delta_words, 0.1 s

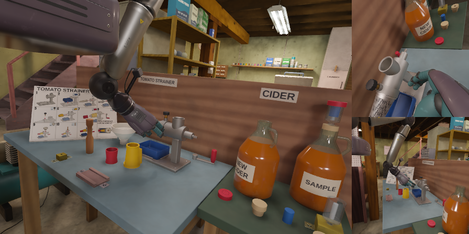R -77 184 674, 7 50 86, 85 42 -31, 76, tips 15 1 124, 23 92 126, 6 92 126, -10 40 66, -22 39 59. Camera 1110, 2 21 98, 100 -9 0

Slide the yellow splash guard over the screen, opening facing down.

R left 2 down 6 near 5 tipnear 2 ccw 12 tipright 5 close 1t500500500i500500500m500500500r500500499l500500499
